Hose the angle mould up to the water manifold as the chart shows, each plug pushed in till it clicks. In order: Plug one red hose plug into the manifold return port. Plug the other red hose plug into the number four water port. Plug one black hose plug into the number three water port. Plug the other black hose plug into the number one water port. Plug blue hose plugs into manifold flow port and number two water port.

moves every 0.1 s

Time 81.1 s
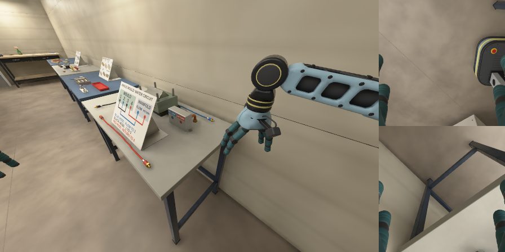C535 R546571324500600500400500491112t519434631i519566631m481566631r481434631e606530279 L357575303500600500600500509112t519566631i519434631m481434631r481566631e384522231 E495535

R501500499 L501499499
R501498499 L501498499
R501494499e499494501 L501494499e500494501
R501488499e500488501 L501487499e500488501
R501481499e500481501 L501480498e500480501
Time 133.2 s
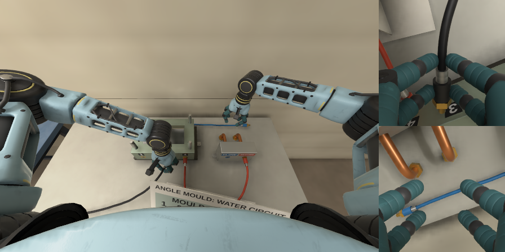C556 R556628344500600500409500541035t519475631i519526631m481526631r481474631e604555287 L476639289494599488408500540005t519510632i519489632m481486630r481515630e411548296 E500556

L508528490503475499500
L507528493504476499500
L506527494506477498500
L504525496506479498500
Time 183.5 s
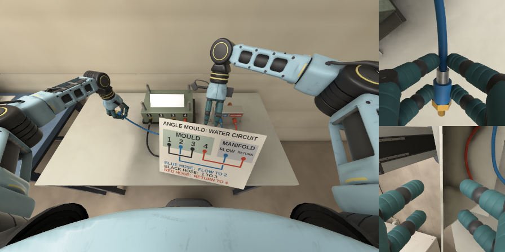C556 R522597322491587451518550585035t519475631i519526631m481525631r481475631e586544298 L408636359500600500443500418005t519512632i519490631m481486630r481515630e397561285 E500556

R500507494
R500513491500500501500t500504500i500496500m500495500
R499516490t500504500i500496500m500495500r500505500
R499518488t500504500i500496500m500496500
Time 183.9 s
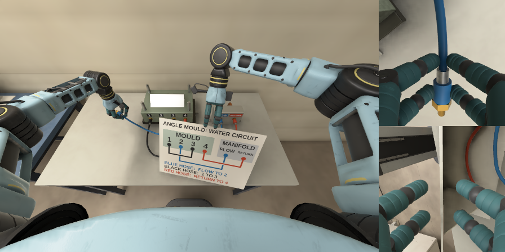C556 R522600320490587451517550585026t519479631i519521631m481520631r481480631e587546298 L408636359500600500443500418005t519512632i519490631m481486630r481515630e397561285 E500556

R499517489t500504500i500496500m500495500r500504500
R500515489t500504500i500496500m500495500r500504500
R500512492t500504500i500496500m500495500r500504500
R500507494t500504500i500496500m500495500r500504500
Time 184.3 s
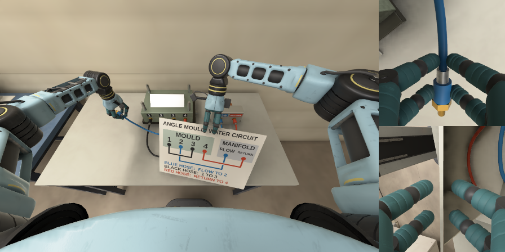C556 R521606317490587451517550585016t519484631i519517631m481515631r481484631e588548297 L408636359500600500443500418005t519512632i519490631m481486630r481515630e397561285 E500556

Rt500504500i500496500m500495500r500504500
Rt500504500i500496500m500495500r500504500
Rt500504500i500496500m500495500r500504500
R501500499t500504500i500499500m500495500r500504500
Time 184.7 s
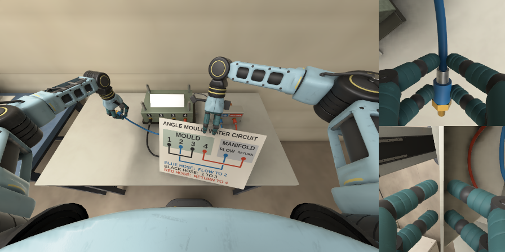C556 R521607316490587451517550585007t519489631i519513631m481509631r481489631e588549297 L408636359500600500443500418005t519512632i519491631m481486630r481515630e397561285 E500556

Rt500504500i500502500m500495500r500504500
Rt500504500m500500499r500504500
Rt500504498i500493498m500492496r500507497
Rt500515492i500475488m500475485r500523487
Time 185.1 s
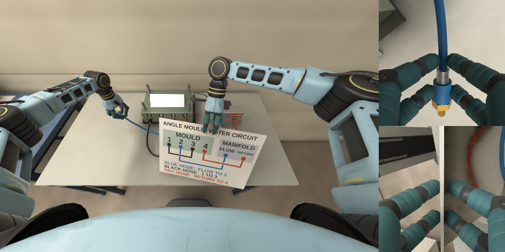C556 R521607316490587451517550585005t519492631i519513630m481508631r481492631e588549298 L408636359500600500443500418005t519512632i519491631m481486630r481515630e397561286 E500556

R501499498t500524484i500462475m500462471r500535473
R501494494t500526482i500464472m500459465r500537469
R500488486i500466473m500460466
R498486472500499500500e510491495
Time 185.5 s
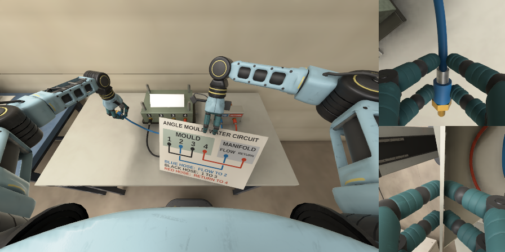C557 R521605314490587452517549585000t519494629i519507629m481506630r481494630e589548297 L408636359500600500443500418005t519512632i519491631m481486630r481515630e397561285 E500556

R496487458e513489493
R495490447501498500500
R495492442
R495492440501499500500
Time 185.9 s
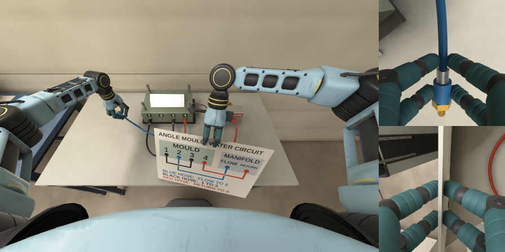C556 R519602298491588453516548586000t519494629i519507629m481506630r481493630e594545294 L408636359500600500443500418005t519512632i519491631m481486630r481515630e397561285 E500556

R494492440500498500500
R494487441500497500500
R493480445501496500500
R493468455501494500500
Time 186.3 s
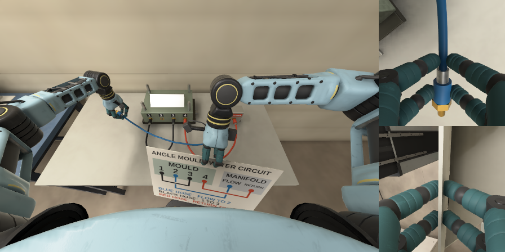C556 R517598279493589455513546588000t519494629i519507629m481506630r481493630e596543293 L408636359500600500443500418005t519512632i519491631m481486630r481515630e397561286 E500556

R493460466502492500500e490477502
R495460478501492500500
R496468486501493500500
R498480493
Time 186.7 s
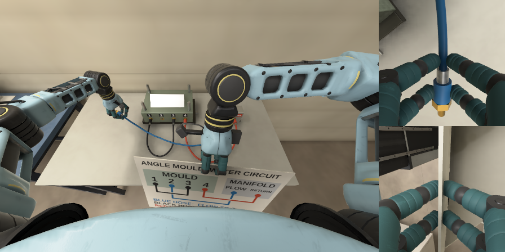C556 R515587273496590457507543590000t519494629i519507629m481506630r481493630e594536293 L408636359500600500443500418005t519512632i519491631m481486630r481515630e397561286 E500556

hold
hold
R501498498
hold
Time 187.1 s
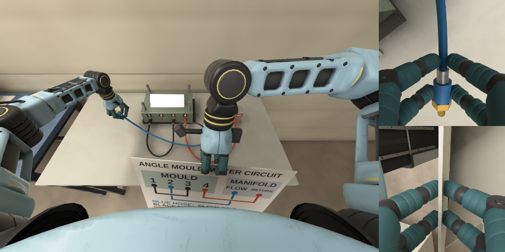C556 R515585272497590457505544590000t519494629i519507629m481506630r481493630e593535293 L408636359500600500443500418005t519512632i519491631m481486630r481515630e397561286 E500556

hold
hold
Rt500524484r500537469 L506500496500503500500
L512501493500506500500
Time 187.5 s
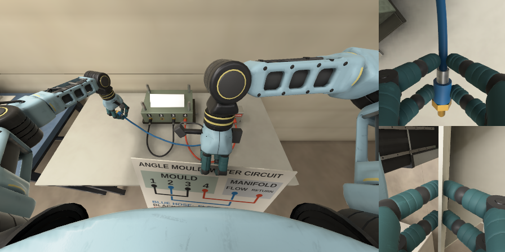C556 R515585272497590456505544590000t519494629i519507629m481506630r481493630e593535293 L409637359500600500442500419005t519512632i519491631m481486630r481515630e397561286 E500556

L521502489500511501500
L529503485501516501500
L537504483500520500500
L541505481500522500500
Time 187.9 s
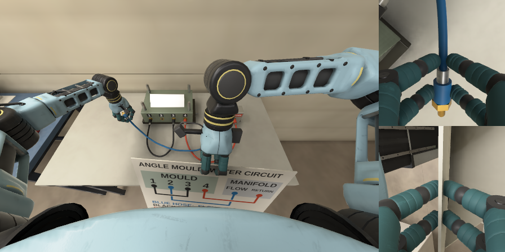C556 R515585272497590456505544590000t519494629i519507629m481506630r481493630e593535293 L418638355499600500428500430005t519512632i519491631m481486630r481515630e396561284 E500556

L544506482499523499500
L545507482499524499500
L546507484499524499500e509503507
L546508485499524499500e513502511
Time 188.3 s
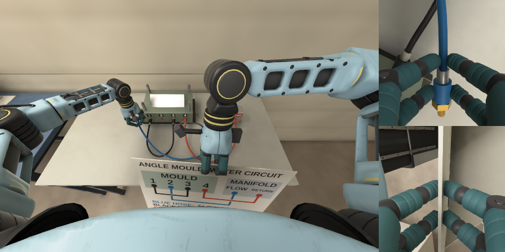C556 R515585272497590456505544590000t519494629i519507629m481506630r481493630e593536293 L433640349500600499412500452005t519512632i519491631m481486630r481515630e397563285 E500556

L546510488499524499500
L547512491498524499500
L546515494497523499500
L545517496497522499500
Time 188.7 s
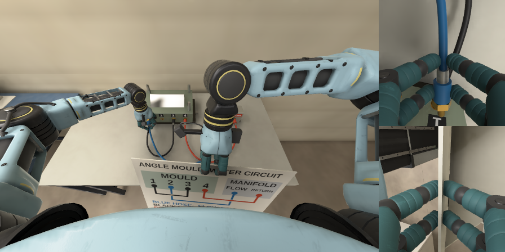C556 R515585272497590456505544590000t519494629i519507629m481506630r481493630e593536294 L448645347500600497403500477005t519512631i519491631m481486630r481515630e403564290 E500556

L540520497498519499500
L533521499499517499500
L524520500500513500500
L517517501500509500500
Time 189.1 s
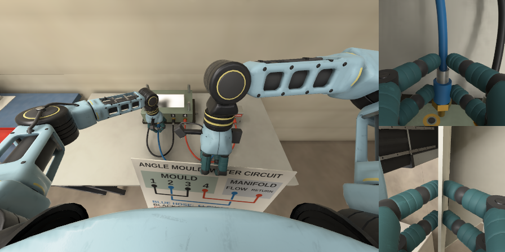C556 R515585272497590456505544590000t519494629i519507629m481506630r481493630e593536293 L458652347500600495400500496005t519512631i519491631m481486630r481515630e412569294 E500556

L511511501501505500500
hold
hold
L500500498
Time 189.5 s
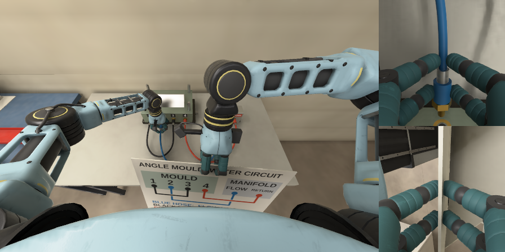C556 R515585272497590456505544590000t519494629i519507629m481506630r481493630e593536293 L460654347500600495400500499005t519511631i519491631m481486630r481515630e415571295 E500556

hold
hold
hold
hold
hold
L500499499
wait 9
Rt500523485r500538468
hold
Li500542466
L500499504499499500500
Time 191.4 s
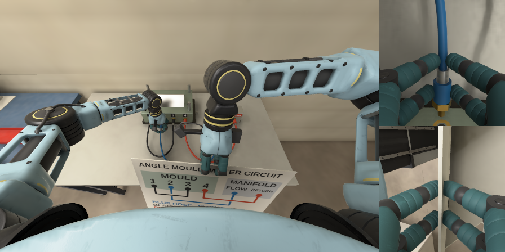C556 R515585272497590456505544590000t519494629i519506629m481506630r481494630e593536293 L460654347500600495400500499004t519511631i519491631m481486630r481515630e414571294 E500556

L500499510498498500500
L501498514497498500500
L501499514
L501499512
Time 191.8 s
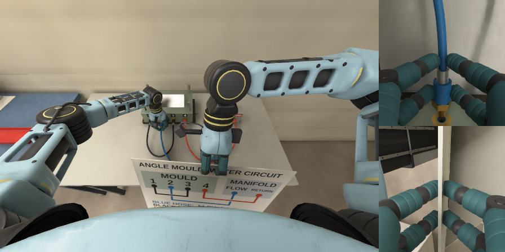C556 R515585272497590456505544590000t519494629i519506629m481506630r481494630e593536293 L460654351500600492400500497004t519511631i519491631m481486630r481515630e419571296 E500556

L500499510
L500499510
L500499510
L500499511
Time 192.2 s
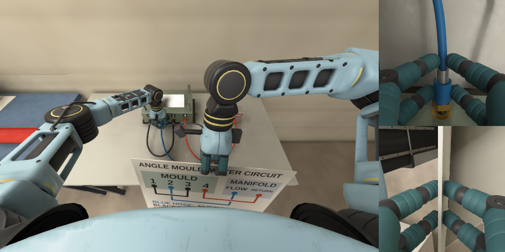C556 R515585272497590457505543590000t519494629i519506629m481506630r481494630e593536294 L460654355500600492400500497004t519511631i519491631m481486630r481515630e423572298 E500556

L500499512
L500499512
L500499513
hold
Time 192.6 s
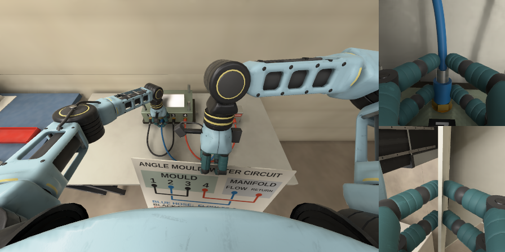C556 R515585273497590457505543590000t519494629i519506629m481506630r481494630e593536295 L460654358500600491400500497004t519511631i519491631m481486630r481515630e427572300 E500556

R500500502499500500500 L500500509
hold
hold
hold
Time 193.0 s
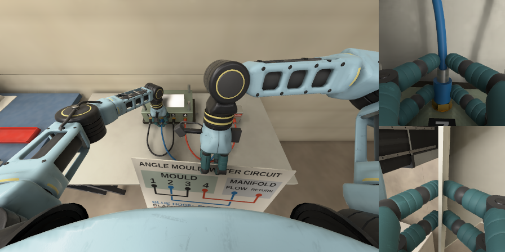C556 R515585273497590456505544590000t519494629i519506629m481506630r481494630e593536296 L460654359500600492400500497004t519511631i519491631m481486630r481515630e428573300 E500556

L500500501
L500500496e488495499
L500500495
hold
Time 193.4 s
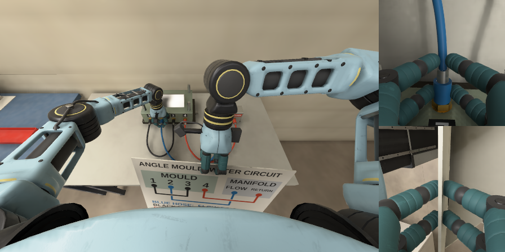C556 R515585272497590456505544590000t519494629i519506629m481506630r481494630e593536294 L460653356500600492400500497004t519511631i519491631m481486630r481515630e425571298 E500556

hold
hold
hold
hold
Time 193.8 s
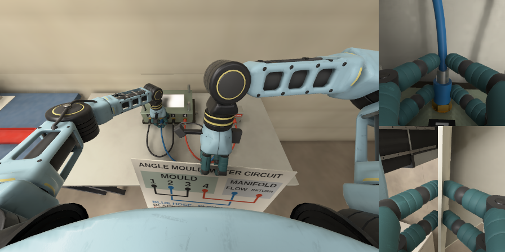C556 R515585272497590456505544590000t519494629i519506629m481506630r481494630e593536293 L460653356500600493400500497004t519511631i519490631m481486630r481515630e424571298 E500556

Lt500473483i500539470m500535476r500463475
L500499498t500488493i500520487m500519490r500479490
Lt500507499i500495498m500497499r500501499
L500498498t500514500i500485500m500489501r500510501
